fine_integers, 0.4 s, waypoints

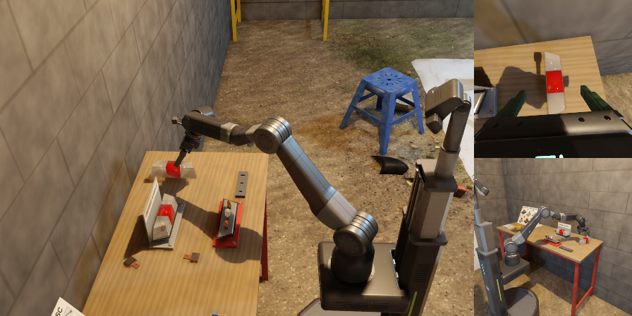R 729 -409 956, 52 -3 -86, -6 -100 0, 110. Base. Camera 310 1115 2165, 9 -78 -62, -100 -8 -6
72925,-40937,95562,30145,-856,8393,10977,0,0,0

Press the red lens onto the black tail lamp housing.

73115,-40859,95133,30124,-849,8427,10977,4,7,-1
